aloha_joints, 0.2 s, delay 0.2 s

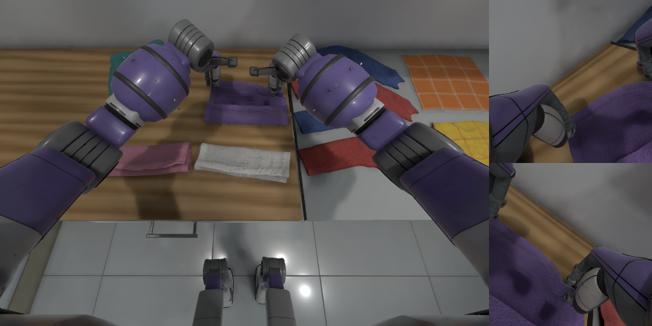R joints 73 21 -53 79 20 -71 48, 620 -90 776, -3 0 -100, 100 -4 -3, 0, tips 15 43 122, 22 58 125, 3 57 125, -13 52 122. L joints 73 19 -47 79 21 -71 38, 631 87 796, -2 0 -100, -100 4 2, 0, tips 15 -50 120, 17 -57 126, 4 -50 123, -12 -49 122. Torso joints 406. Base. Head 0 66. Camera 154 0 1262, 41 0 -91, 0 -100 0
[1.266, 0.325, -0.821, 1.375, 0.373, -1.240, 0.667, 0.00, 0.015, -0.050, 0.120, 0.017, -0.057, 0.126, 0.004, -0.050, 0.123, -0.012, -0.049, 0.122, 1.271, 0.361, -0.927, 1.386, 0.355, -1.231, 0.833, 0.00, 0.015, 0.043, 0.122, 0.022, 0.058, 0.125, 0.003, 0.057, 0.125, -0.013, 0.052, 0.122, 0.406, 0.000, 0.000, 0.000, 0.001, 1.150]

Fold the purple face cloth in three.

[1.272, 0.320, -0.820, 1.364, 0.376, -1.239, 0.662, 0.00, 0.018, -0.061, 0.115, 0.020, -0.041, 0.119, 0.004, -0.048, 0.122, -0.012, -0.051, 0.122, 1.271, 0.359, -0.927, 1.383, 0.354, -1.228, 0.833, 0.00, 0.018, 0.066, 0.110, 0.020, 0.040, 0.118, 0.004, 0.049, 0.121, -0.013, 0.053, 0.122, 0.406, 0.000, 0.000, 0.000, 0.001, 1.149]
